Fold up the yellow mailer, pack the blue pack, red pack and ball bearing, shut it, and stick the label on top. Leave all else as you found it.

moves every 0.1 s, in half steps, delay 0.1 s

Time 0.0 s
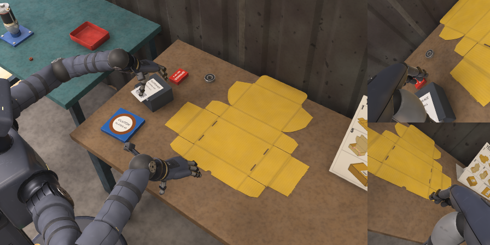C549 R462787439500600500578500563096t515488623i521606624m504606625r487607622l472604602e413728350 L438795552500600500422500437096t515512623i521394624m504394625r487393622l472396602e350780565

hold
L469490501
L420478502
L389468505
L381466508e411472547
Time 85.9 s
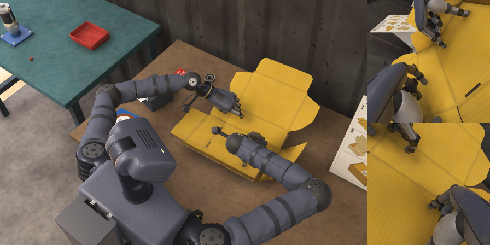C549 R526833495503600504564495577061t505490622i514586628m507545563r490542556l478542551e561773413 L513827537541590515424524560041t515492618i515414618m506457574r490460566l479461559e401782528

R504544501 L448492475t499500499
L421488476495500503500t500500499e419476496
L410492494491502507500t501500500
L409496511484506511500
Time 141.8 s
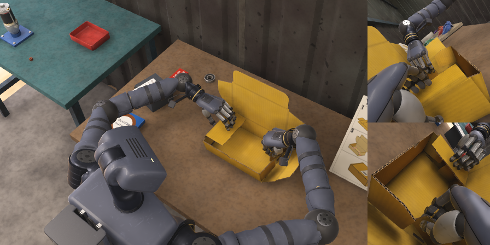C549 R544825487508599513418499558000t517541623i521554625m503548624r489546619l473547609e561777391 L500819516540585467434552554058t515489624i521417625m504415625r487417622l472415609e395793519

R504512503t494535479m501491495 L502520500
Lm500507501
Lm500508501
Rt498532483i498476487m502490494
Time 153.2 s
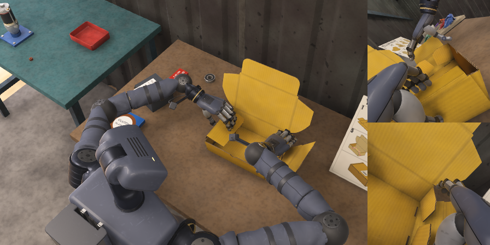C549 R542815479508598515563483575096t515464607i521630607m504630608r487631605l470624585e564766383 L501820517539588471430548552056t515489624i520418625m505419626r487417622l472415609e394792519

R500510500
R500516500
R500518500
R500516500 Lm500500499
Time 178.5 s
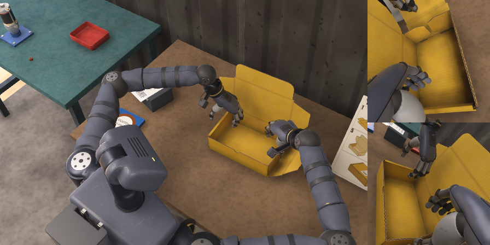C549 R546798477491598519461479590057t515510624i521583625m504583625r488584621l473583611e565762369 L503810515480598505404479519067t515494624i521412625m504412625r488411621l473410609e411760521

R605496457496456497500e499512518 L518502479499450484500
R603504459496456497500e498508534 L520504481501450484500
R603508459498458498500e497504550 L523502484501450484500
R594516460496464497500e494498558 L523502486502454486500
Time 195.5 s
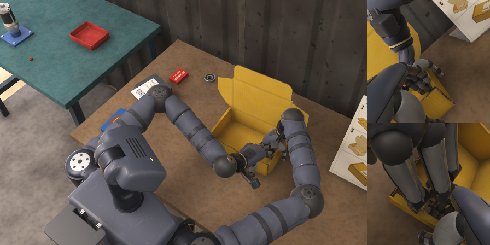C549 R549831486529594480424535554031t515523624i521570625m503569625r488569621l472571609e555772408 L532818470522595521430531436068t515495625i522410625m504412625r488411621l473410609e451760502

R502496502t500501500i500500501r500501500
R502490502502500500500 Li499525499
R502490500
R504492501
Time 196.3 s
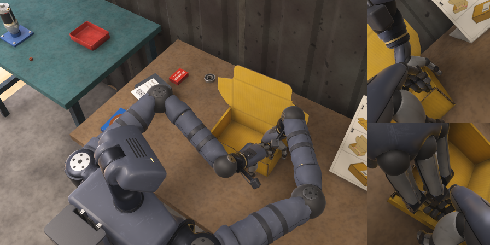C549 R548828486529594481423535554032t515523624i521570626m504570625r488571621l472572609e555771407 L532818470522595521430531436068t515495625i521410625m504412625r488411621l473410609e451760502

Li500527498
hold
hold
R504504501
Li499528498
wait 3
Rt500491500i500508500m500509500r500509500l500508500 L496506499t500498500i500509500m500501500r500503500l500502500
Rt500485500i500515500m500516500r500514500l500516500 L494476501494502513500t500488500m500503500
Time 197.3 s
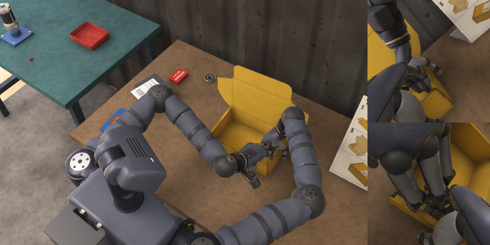C549 R549828486529594481423535554032t515523624i521570626m504570625r488571621l472572609e555771407 L532817470522595521430531436068t515495625i521411625m504412625r488411621l473410609e451760502

Rt500486500m500514500r500514500 L487456514494512509500t501476498i500510500m500507500e466464522
L476444532495524505500t499500500i500495500m500501500
L458458554497536504500
R498496502 L447478570497546504500t499513500
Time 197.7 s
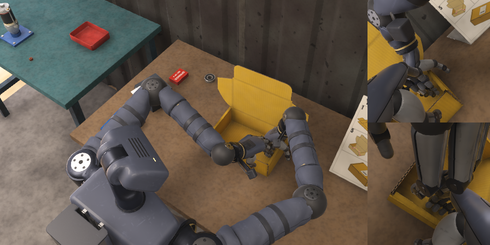C549 R549828486528594481423534554060t515509624i521585626m504585625r487585622l472588609e555771407 L529809473519597517422525442044t516479624i521421626m504417625r488414621l473412609e443754507

R500474502 L446488576495552503500
R500448500e500468500 L446492576497552504500e365494543
R500434498 L444492576497552504500
R501436496502500502500 L445494574497552504500e392480512
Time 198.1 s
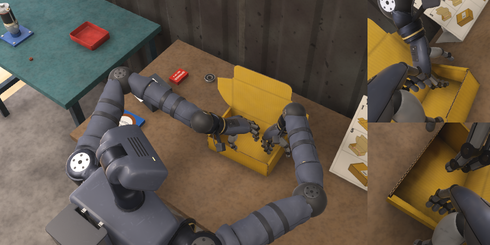C549 R549822486528594481423534554062t515508624i521585626m504585625r487586622l472588609e555768407 L518806489520598508406522474062t515491624i521415626m504414625r488414621l473412609e415753519

R507454495507500509500 L454496569498544502500e418484504
R512472492509500516500 L463498561498538500500
R516482489513500520500 L466500557500536502500e456536507
R519490483518500527500 L461502558500538502500e466568508
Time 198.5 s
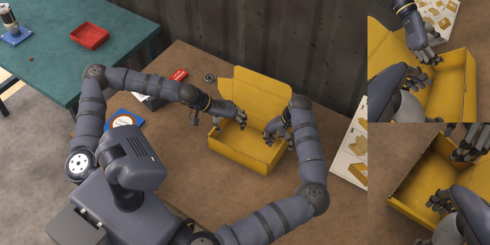C549 R550811485522596485421527555062t515508624i521585626m504585625r487586622l472588609e557764404 L507805503520598499402520507062t515492624i521415626m504414625r488414621l473412609e396751521

R521494481521500532500 L457504562500542502500e477572506
R523496482524500535500e516532454 L454506567500546502500e489552502
R526498480526500537500 L453506571500550502500
R521510481519502532500 L462516556500542502500
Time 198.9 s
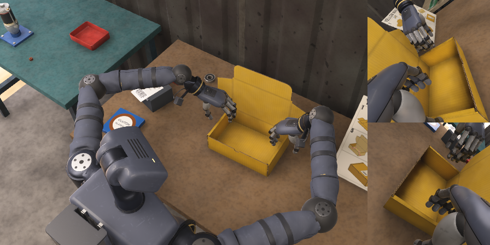C549 R553809482499600501418499557062t515508624i521585626m504585625r487586622l472588609e561771395 L498805517518598493409519537062t515492624i521415626m504414625r488414621l473412609e390764523

R514526488511502520500 L474530534500528502500
R505522497507500509500 L487526518500516502500
R500510498
hold
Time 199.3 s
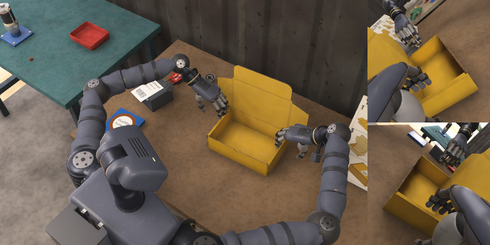C549 R556813480483598512420479557062t515508624i521585626m504585625r487586622l472588609e562777389 L492810526515598488420519557062t515492624i521415626m504414625r488414621l473412609e393770523

L500500498
hold
hold
hold
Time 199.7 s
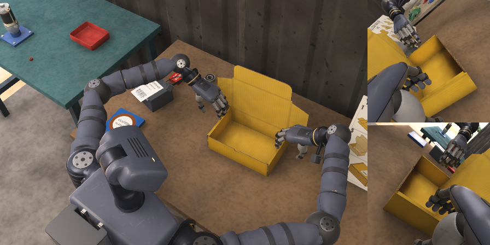C549 R556813480483598512420479557062t515508624i521585626m504585625r487586622l472588609e562777389 L492810526514598488420519557062t515492624i521415626m504414625r488414621l473412609e393770523

R496496499
hold
hold
hold
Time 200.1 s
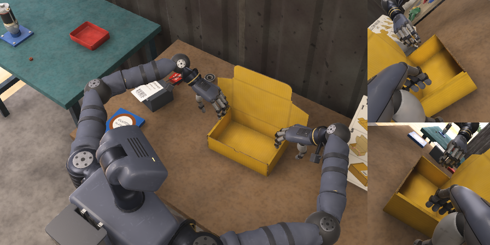C549 R556812480483598512420479557062t515508624i521585626m504585625r487586622l472588609e562777389 L492810526514598488420518557062t515492624i521415626m504414625r488414621l473412609e393770523

R500510498500498500500 L496516497500498498500
R500520498 L493532495
R500526498 L492534497
R502526498 L494528501
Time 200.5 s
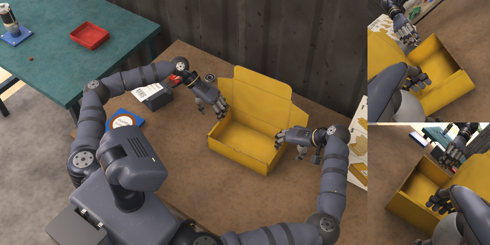C549 R556815479483598512420479556062t515508624i521585626m504585625r487586622l472588609e562778389 L491813525515598489420519557062t515492624i521415625m504414625r488414621l473412609e392771523

R505526497 L496524501498500500500
R505532495 L495528503
R505538497m500498502 L497534504500500502500m501501501
R505544497 L495538503i501501500m501503501e498504500
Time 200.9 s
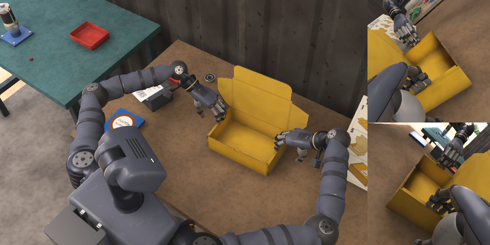C549 R556817479482597514420477556064t515508624i521587626m504588624r487586622l472588609e561780389 L490817525518598488420521556063t515492624i520413625m503412624r488414621l473412609e391774522

R504544499m500495503 L497538504i501502500m501504502
Ri500497500m501494503 Li501504500m501505502
Lm501507502
Ri500496500m501492504 Li501505500
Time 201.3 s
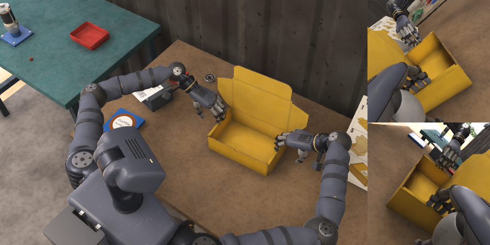C549 R556817479481597517421475555066t515508624i521588625m503590623r487586622l472588609e561781388 L490817526520597488420524556065t515492624i521412625m504411624r488414621l473412609e390774522

Li501505501m501508503
Ri500495500m501491504 Li500505501m501508503
R504540501m501490503 L497532504i500506501m501509503
R502528502i500495500m501490503 L500520502
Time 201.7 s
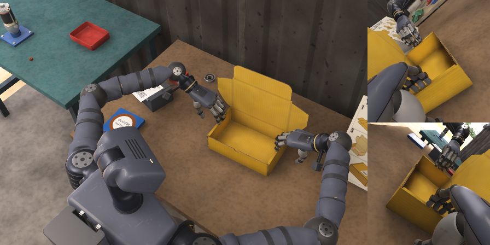C549 R556817479480597517421474555065t515508624i521587625m504589624r487586622l472588609e561781388 L490817526521597488420524555064t515492624i521413625m504412625r488414621l473412609e390774522

R499512504m501489503 L504506501m501509502
R497498504i500496500e501480504 L506492499
R495482503i500501500m501491501 L507476497m501507500
R496466501i500503500m500493500 L505460497i500498499
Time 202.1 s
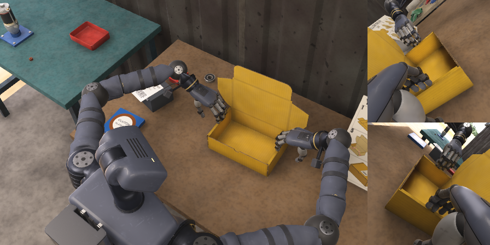C549 R556816480481597514420476556060t515508624i521582625m504584627r487586622l472588609e562780388 L491816525518598488420522556059t515492624i521418626m504416627r488414621l473412609e390773523

R496454501m500501499 L503452496i500497499m500499498
R498468500m499506498 L500468498m499495499
Rm499507498 Li500498500m499494499
hold
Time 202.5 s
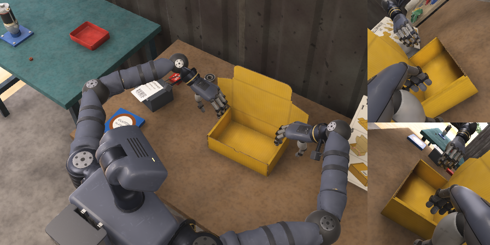C549 R555808480483598512420479556060t515508624i521585625m505581627r487586622l472588609e562776389 L491807525516598488420520556059t515492624i521416625m505419626r488414621l473412609e391769523

hold
R498500498 L500500498
R497498491 L501500492 B502500502
R497500483500502500500 L500500488500502500500 B505500506
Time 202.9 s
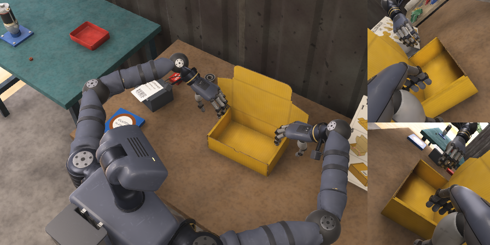C549 R555808480483598512420479556062t515508624i521585625m504585625r487586622l472588609e562776389 L491808525516598488420520556062t515492624i521415625m504415625r488414621l473412609e392769523

R496502479 L497502483 B509500511
R494502477500502500500 L496502479500502500500 B511500514
R495502471 L498502477500504500500e494490501 B512500515
R496502465500504500500e509498459 L502500474500504500500e500494498 B512500515
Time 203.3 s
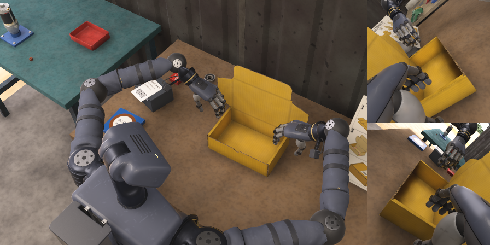C549 R554808481483598512419479555062t515508624i521585625m504585625r487586622l472588609e565776390 L489808526516598488419520555062t515492624i521415625m504415625r488414621l473412609e389769524

R500500464 L509498473500504500500e504498501 B511500513
R504498468500504502500 L510500477500504500500 B508500510
R506500477500504502500 L513502484500504500500 B504500505
R509498483500504500500 L514498490500504500500
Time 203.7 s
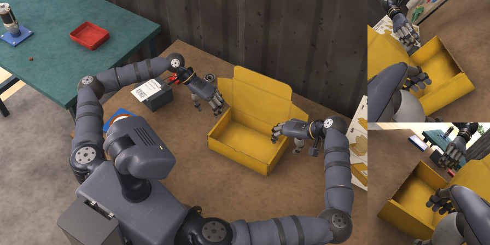C549 R553808482483598511418479554062t515508624i521585625m504585625r487586622l472588609e570776390 L488808526516598489418519554062t515492624i521415625m504415625r488414621l473412609e387768526

R509500483500504500500 L514498492
R506500489 L509500493500502500500
R503502494 L505502497
hold
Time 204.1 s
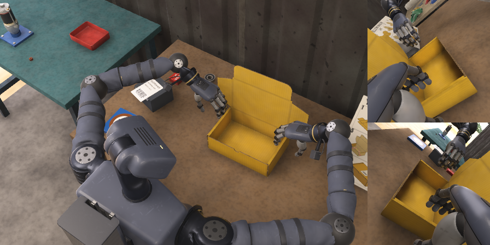C549 R555808480483598512420479556062t515508624i521585625m504585625r487586622l472588609e571776387 L491807525516598488419519556062t515492624i521415625m504415625r488414621l473412609e390768527

R500500500 L500500502
hold
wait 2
Lt500501500i500498500m500499500
Lt500511500i500487498m500493499r500497500
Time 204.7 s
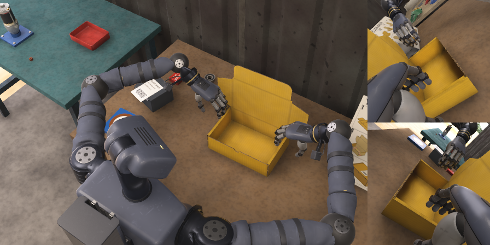C549 R555808479483598512420479556062t515508624i521585625m504585625r487586622l472588609e571776387 L491808525516598488420520556062t515492624i521415625m504415625r488414621l473412609e390768527

Lt500526496i500472492m500482496r499486498l499493498
Lt500537488i500463485m500466489r499471493l499485494
Lt499533484m500466487r500462485l498471482
Li500481488r501472487l498471478
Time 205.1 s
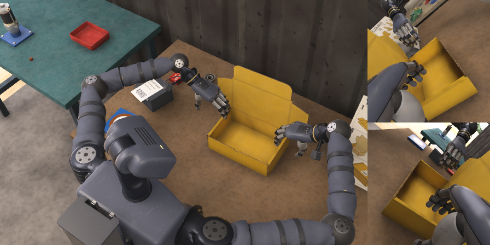C549 R555808479483598512420479556062t515508624i521585625m504585625r487586622l472588609e571776387 L491808525516598488420520556096t515522618i521383615m504390619r487394618l472401605e390768527

Lt501508492m500486491
Lt501503496m500493495r500493495
Li500499499l499497496
R505490485500510500500 L477502502
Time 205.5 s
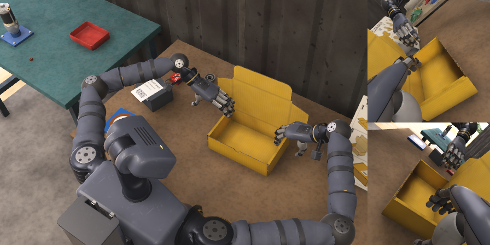C549 R555808479483598512420479556062t515508624i521585625m504585625r487586622l472588609e571776387 L491808525516598488420520556096t515535607i521370607m504370608r488371606l470376585e390768527

R518472452498532498500 L430508506502500502500
R525458425498548498500 L393512506504500503500
R527452417498552498500 L383512506504500503500e401498475
R528454420498552498500 L383514510503500505500
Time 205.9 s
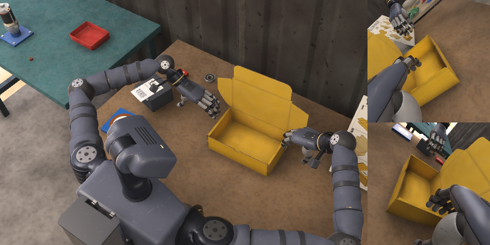C549 R559802468488598515437481575062t515508624i521585625m504585625r487586622l472588609e571773372 L475810526514598490419517556096t515536607i521370607m504370608r488369605l469375583e378770525

R530456422498552500500 L386516513501500504500
R523466437498542500500 L386516511501500504500
R509482469498520500500 L385516510501500506500
L384516512503500507500
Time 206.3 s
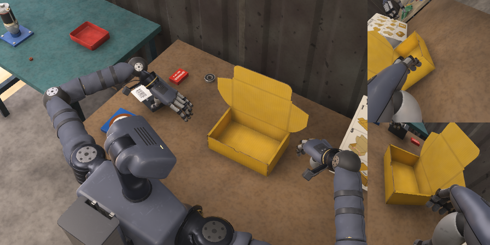C549 R565794453494598517466482592062t515508624i521585625m504585625r487586622l472588609e566768349 L449813529512599492419514556096t515536607i521370607m504370608r488369605l469375583e357770517

L384518512
R502502502500500500500 L385516510501498504500
R500500498 L385514510503498505500
L386514511503500505500
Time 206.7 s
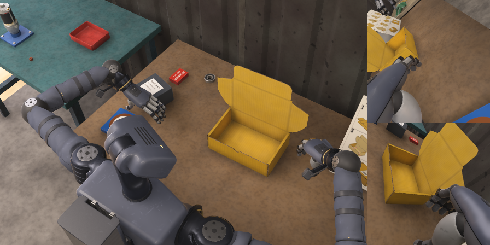C549 R565794453494598517466482592062t515508624i521585625m504585625r487586622l472588609e566768348 L423817532509599494418511556096t515536607i521370607m504370608r488369605l469375583e341769504

L386516511501500506500
L407512508501500504500
L455506504
hold
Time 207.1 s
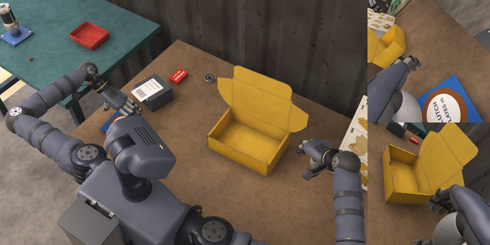C549 R565794453494598517466482592062t515508624i521585625m504585625r487586622l472588609e566768348 L401819534507600496417508556096t515536607i521370607m504370608r488369605l469375583e331767493

L504500501500500502500
L502500500
L500512502
L503536509
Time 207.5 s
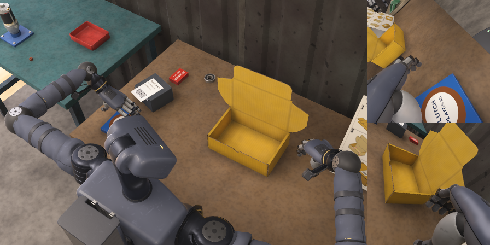C549 R565794453494598516466482592062t515508624i521585625m504585625r487586622l472588609e566768348 L401820534506600496417507556096t515536607i521370607m504370608r488369605l469375583e331767493

L504550513500502502500
L503548509
L502540502
L498536500
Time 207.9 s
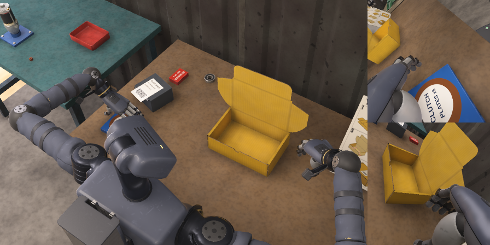C549 R565794453494598516466482592062t515508624i521585625m504585625r487586622l472588609e566768348 L402830536505600495418507557096t515536607i521370607m504370608r488369605l469375583e333768496

L498528500
L500514500
hold
hold
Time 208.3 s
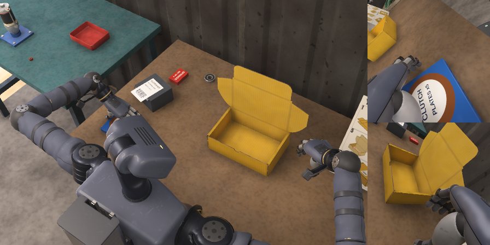C549 R565794453494598516466482592062t515508624i521585625m504585625r487586622l472588609e566768348 L401835536505600496418507556096t515536606i521370607m504370608r488369605l469375583e333769497

hold
L500500500
hold
L500498500
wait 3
Lt500496505i500505505m500505505r500505504l501504505
hold
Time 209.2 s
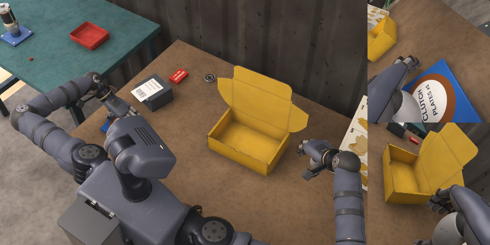C549 R565794453494598516466482592062t515508624i521585625m504585625r487586622l472588609e566768348 L401834536505600496418507557096t515536606i521370607m504370608r488369605l469375583e333769496

Lt500496504m500505504r500505504l501503504
Lt500501498i500505504m500506504r500504504l501503503
Lt500502497i500505504m500506504r500504504l501503504
Li500505504m500505504r500504504l501504504
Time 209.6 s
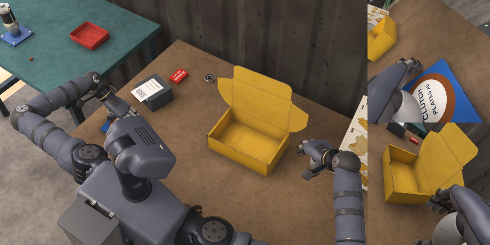C549 R565794453494598517466482592062t515508624i521585625m504585625r487586622l472588609e566768348 L401834536505600496418506556096t515534610i521376612m504375613r488375609l470379588e333768496

Li500505504m500505504r500505504l501504504
Li500505504m500505504r500506504l501505505
Li500506504m500505504r500506504l500505504
Li500507504m500505503r500506504l500505504
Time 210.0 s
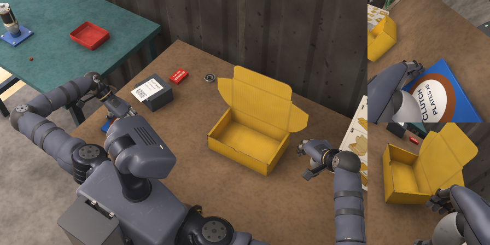C549 R565794453494598516466482592062t515508624i521585625m504585625r487586622l472588609e566768348 L401834536505600496418507557096t515535607i521382617m504382619r488381614l472385594e333769496

Li500502501m500506503r500505503l500505504
Lm500506503r500506503l500505504
Li500502501m500501500r500506503l500505504
Lt500493505i500507503m500502500r500502501
